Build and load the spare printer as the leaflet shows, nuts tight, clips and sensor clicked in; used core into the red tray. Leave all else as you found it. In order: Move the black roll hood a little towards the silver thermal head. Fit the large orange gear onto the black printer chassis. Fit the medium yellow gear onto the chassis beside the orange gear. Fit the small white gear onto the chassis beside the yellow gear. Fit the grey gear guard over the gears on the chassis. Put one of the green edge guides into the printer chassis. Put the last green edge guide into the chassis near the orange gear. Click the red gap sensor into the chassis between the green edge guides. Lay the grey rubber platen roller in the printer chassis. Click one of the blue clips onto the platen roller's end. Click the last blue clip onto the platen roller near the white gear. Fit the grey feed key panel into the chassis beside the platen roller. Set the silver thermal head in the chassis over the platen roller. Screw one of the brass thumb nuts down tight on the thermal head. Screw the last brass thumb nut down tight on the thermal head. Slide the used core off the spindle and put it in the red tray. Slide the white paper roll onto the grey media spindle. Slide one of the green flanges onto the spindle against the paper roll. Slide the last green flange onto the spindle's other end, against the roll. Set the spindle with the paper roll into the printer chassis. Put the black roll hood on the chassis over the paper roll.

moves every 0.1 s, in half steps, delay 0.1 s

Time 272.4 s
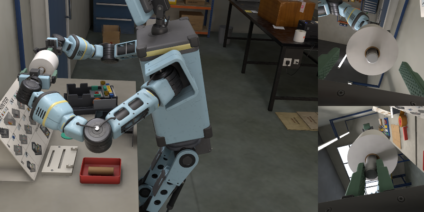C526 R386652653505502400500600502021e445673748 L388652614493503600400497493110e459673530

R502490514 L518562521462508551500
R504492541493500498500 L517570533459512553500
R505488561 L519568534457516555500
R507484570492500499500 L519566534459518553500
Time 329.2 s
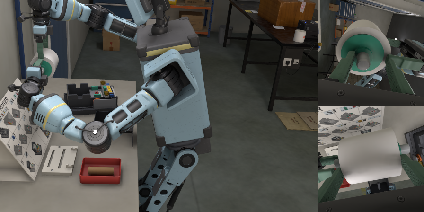C526 R386641638500600503492497600102e434610692 L387649622495487599501401487057e457679537

L502504487
L504508462
L505512438494500502500
L506520430485500505500e521496469
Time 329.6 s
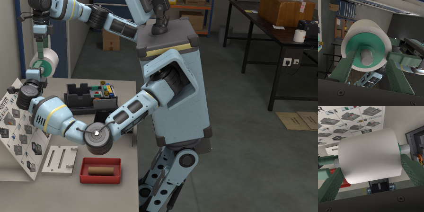C526 R386641638500600502492498600102e434610692 L388651614495489599501401489057e459679534

L509534440472500508500e517484467
L512548458458500512500e513468463
R505500515e500492521 L514550473448502516500e507454465
R511516538500498500500 L515556477443504517500e502454472
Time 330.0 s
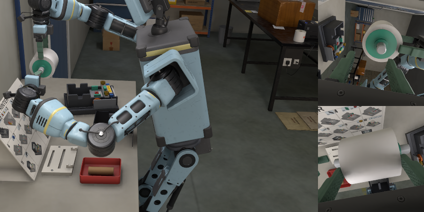C526 R386641638500600502492498600102e434610692 L389658605495511599508401512057e462675528

R514524559500496500500 L513554478443506517500e499456480
R516528568 L513554478445508515500e495458485
R516528568500496500500 L512552477444510514500
R517530567500496500500 L514552473444512514500
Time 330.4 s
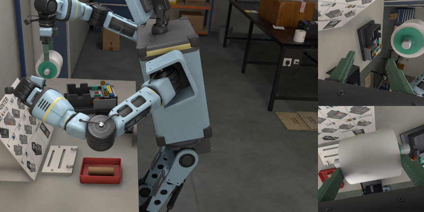C526 R389647651499600502490498599102e432611708 L392671600496550586521416550057e462666523

R516528565500496500500 L514550473445512513500
R516528565499496498500 L514550473445514510500
R517528567499496498500 L514550470445516510500
R516528568500496500500 L514548470444516508500
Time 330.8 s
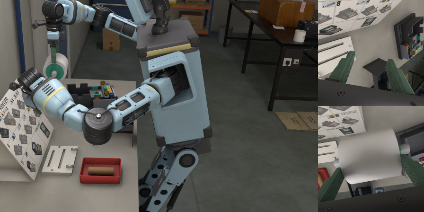C526 R393655665500600501487499599102e433617726 L395682594497581559533445577057e460659523

R516528565500496500500 L514546470444518505500e479472513
R516528565500496500500e522514566 L514544470446518504500e478468514
R516528565500496500500e526514565 L512542468447518503500e479476518
R516526565500496500500e528516560 L512536468450518500500e478484524
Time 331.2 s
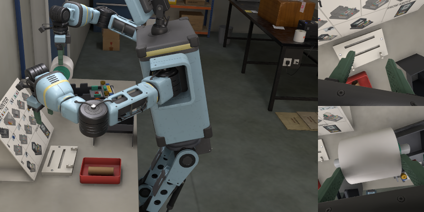C526 R396663681499600501483499599102e438622745 L398693586499599517547485587057e455653526

R516528565500496500500e529520559 L510528478463514500500
R516530568500496500500e532522559 L505514490482506500500
R516530565499496498500e534520555
R516526565500496500500
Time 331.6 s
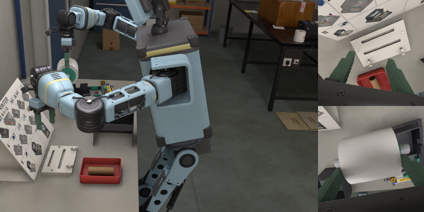C526 R399670694499600501480499598102e443626754 L399697583500600500553500585057e452652529

R516528565500496500500
R516530565500496500500
R516530565500496500500
R517528567500496500500
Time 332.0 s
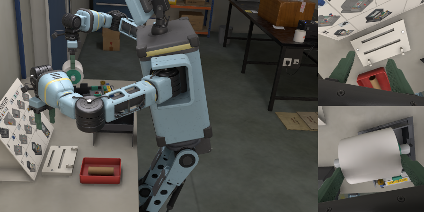C526 R403677708499600500477500597102e452631766 L399697583500600500553500585057e452652529

R516530562
R514536556500498500500
R512546545500496500500
R508552530
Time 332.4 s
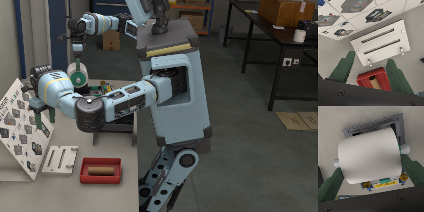C526 R406688722498600500474500597102e463637776 L399696583500600500553500585057e452652529

R504554517e512512508
R501554507
R501540502
R502518499
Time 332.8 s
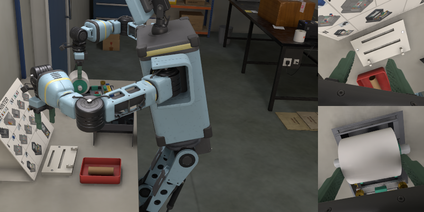C526 R407699725498600500474500597102e465640777 L399696583500600500553500585057e452651529

hold
hold
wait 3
L500502500
hold
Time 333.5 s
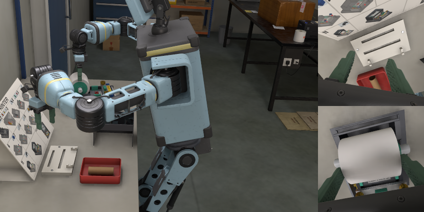C526 R407700725499600500474500597102e465641777 L399697583500600500553500585057e452651529

hold
hold
R498500501500500497500
R496508501
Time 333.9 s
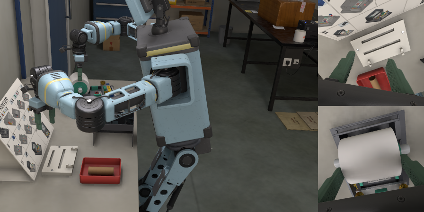C526 R407700725499600500474500597102e465641777 L399697583500600500553500585057e452652529

R497512500500500497500
R500512500
R501512502
R503512500
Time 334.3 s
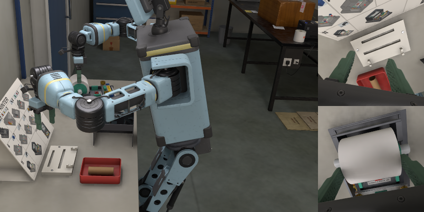C526 R406703725501600500474500597102e463642776 L399697583500600500553500585057e452652529

R502510499
R500510500
R500504500
L502500499
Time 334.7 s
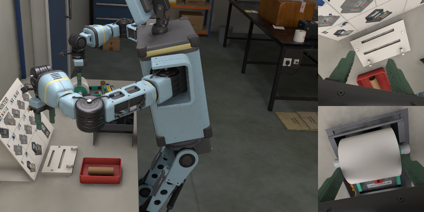C526 R406707725501600500474500597102e463643776 L399697583500600500553500585057e452652529

hold
hold
R500502500
R500512500
R500516500
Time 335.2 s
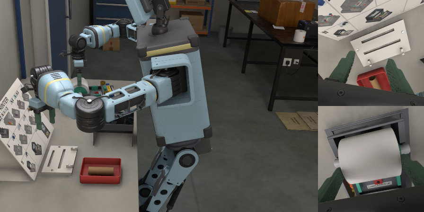C526 R406708725501600500474500597102e463643776 L399697583500600500553500585057e452652529

R500514497
R502508499
hold
hold
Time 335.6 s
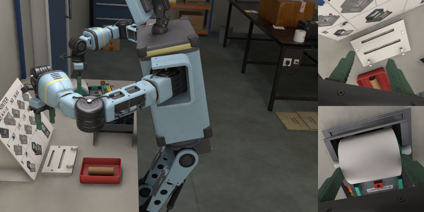C526 R406711725501600500474500597102e463645776 L399697583500600500553500585057e452652529

hold
R500500500500498500510 L500500500500500500540
L500498500500500500540
R500500500500500500500 L500498500500500500540
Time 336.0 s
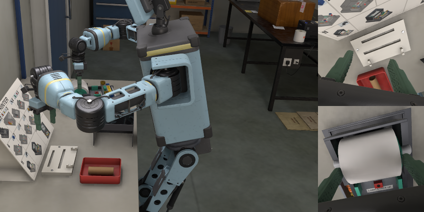C526 R406711725500600500473501596110e463645776 L399697583500600500553500585071e452652529

L500498500500500500531
hold
hold
R500494500
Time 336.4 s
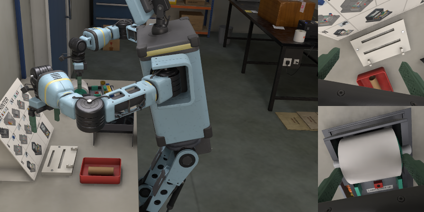C526 R406711725500600500474501596110e463645776 L399697583500600500553500585110e452652529

R502468499
R505444493500494500500
R518440472500472500500e497474500
R534454447500448500500e490478495 L500500506501502502500
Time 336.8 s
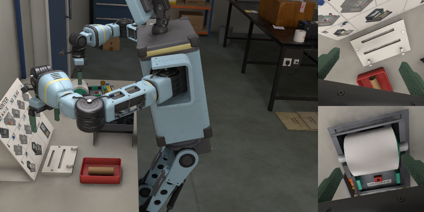C526 R407703724500600500469500595110e463643776 L399697583500600500553500585110e452652529

R547474431500430500500e485490489 L503504537508512501500
R552490422500422500500e477496483 L505508574517526501500
R554500422500420500500e471498478 L506514605521536503500
R554502422499420498500e467500473 L507516620525542505500
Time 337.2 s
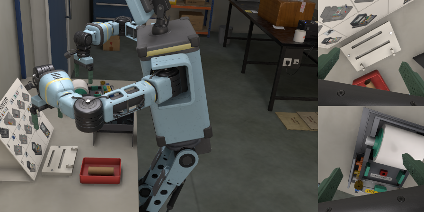C526 R417699708500600500425500567110e460640774 L400698594500600508563494577110e451653532

R552500422499420498500e461500467 L509512624528544508500
R552498419500420500500e457498458 L507510623528544511500
R555502419500420500500e454500452 L510518623528542511500
R553498421500420500500e452498446 L507510623527542514500
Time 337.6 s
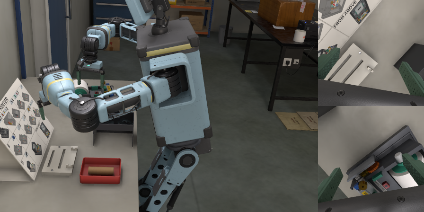C526 R429699691500600500401500512110e452640766 L401701621500596527585486550110e445659542

R554502422500420500500e451500439 L509514624527540516500
R553500421500420500500e449500433 L509512624527540519500
R552498419499420498500e451498424 L507510623528538521500
R553500421499420498500e453500417 L509514621527538522500
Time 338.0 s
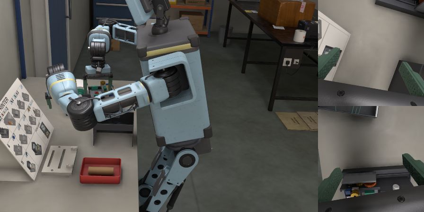C526 R440699674500600500412500453110e441639753 L403704648500589546598490519110e441666555

R553500421500420500500e457500413 L507508623526536525500
R554500422500420500500e462502403 L507512620526534525500
R553498421500420500500e468498401 L507508607524530525500
R552500422499422498500e475500400 L507510589521524522500
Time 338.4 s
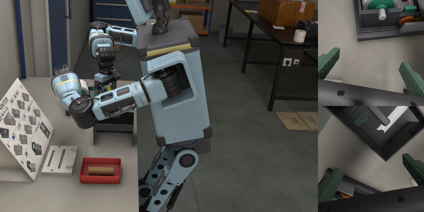C526 R452698657500600500455501411110e431639733 L405707674500578562599507492110e440672570

R548500427499428498500 L502502551512514514500
R542500438499438498500 L500502516504504505500
R524500464498464501500
R508500488
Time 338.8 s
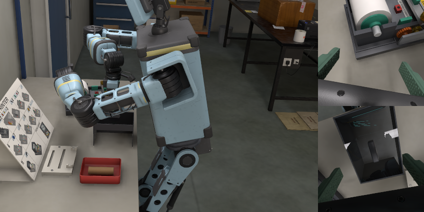C526 R462698642500600500505500400110e427639711 L406707683500573568597516484110e441675578

hold
R498500501499500498500
hold
hold
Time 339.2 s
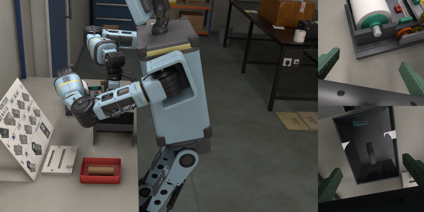C526 R462698642501600500505500400110e427640711 L406707683500573568597516484110e441675578

R504524499501500502460
R507550499501502502460
R507554499500502500460
R504544499500500500460
